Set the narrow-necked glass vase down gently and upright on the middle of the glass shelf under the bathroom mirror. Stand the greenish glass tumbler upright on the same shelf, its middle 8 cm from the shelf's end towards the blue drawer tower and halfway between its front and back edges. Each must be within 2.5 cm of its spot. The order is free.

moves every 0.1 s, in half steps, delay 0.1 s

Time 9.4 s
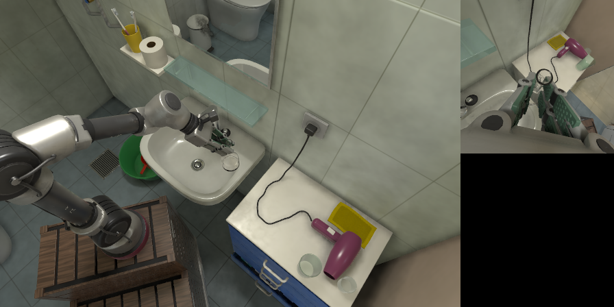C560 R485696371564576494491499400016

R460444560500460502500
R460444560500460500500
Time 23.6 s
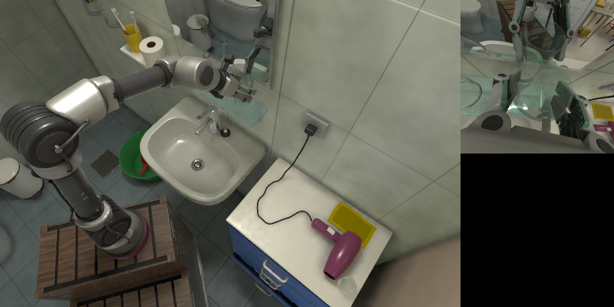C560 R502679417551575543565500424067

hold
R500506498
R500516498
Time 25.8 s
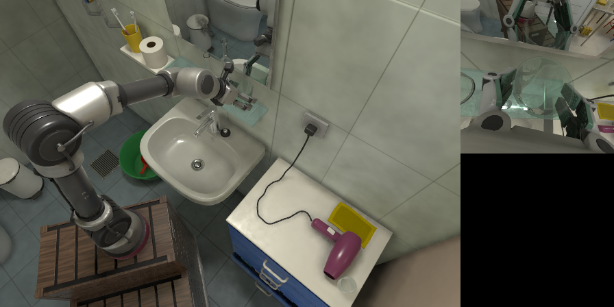C560 R500687416551574543565500424084

R452452459500500500528
R441442449
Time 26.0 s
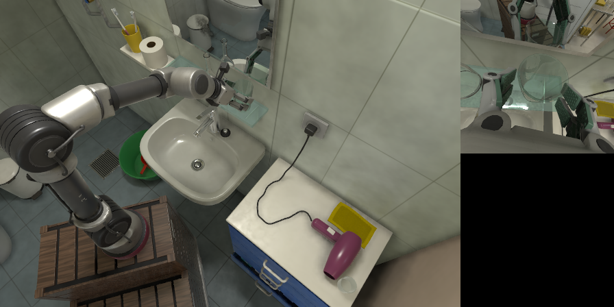C560 R497683412551574543565500424084

R439440448
R446446452
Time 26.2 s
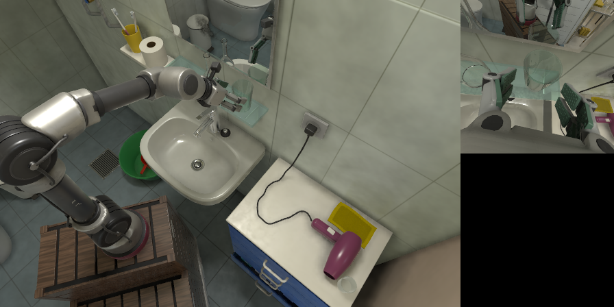C560 R490677407551574543565500424087

R460458465
R473472476
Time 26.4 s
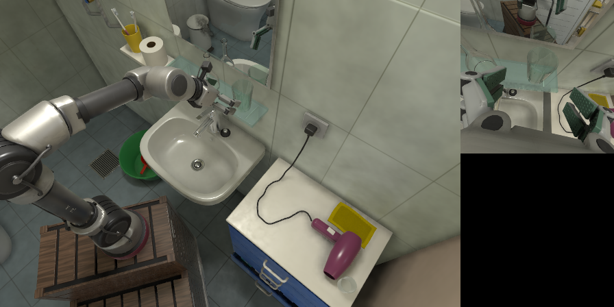C560 R485672403551574543565500424111

R484484486
hold
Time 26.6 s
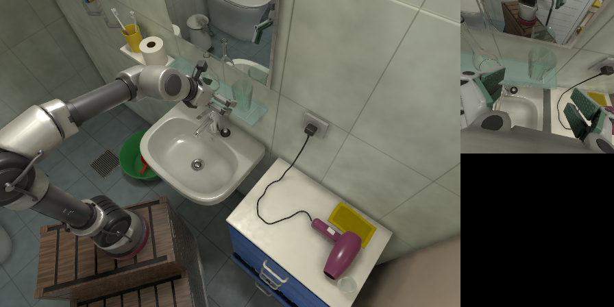C560 R483670401551574543565500424112

hold
hold
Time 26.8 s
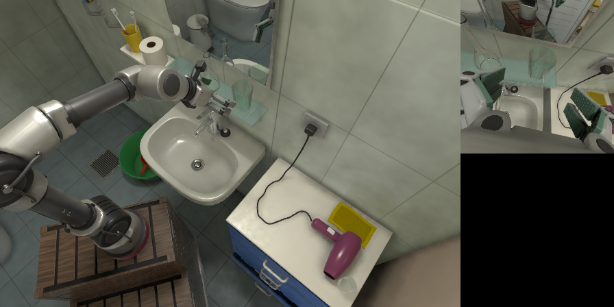C560 R483670401551574543565500424112

hold
hold
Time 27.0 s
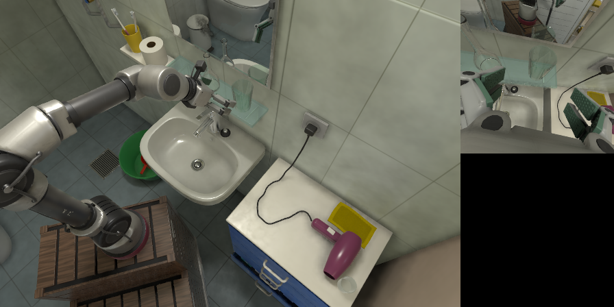C560 R483670401551574543565500424112

hold
hold
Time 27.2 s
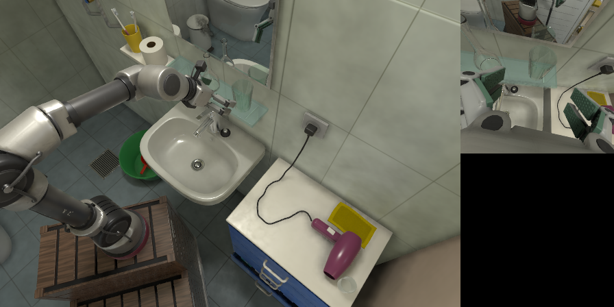C560 R483670401551574543565500424112

hold
hold
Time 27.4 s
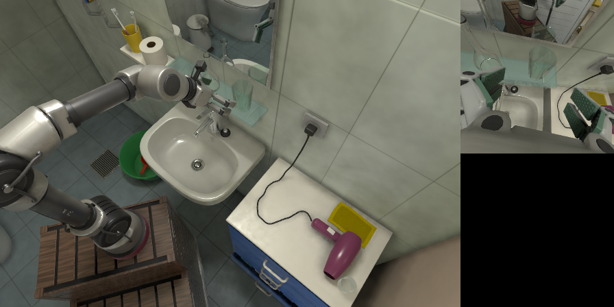C560 R483670401551574543565500424112

hold
hold
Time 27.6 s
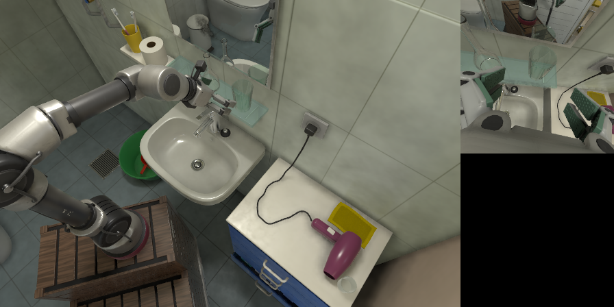C560 R483670401551574543565500424112

done
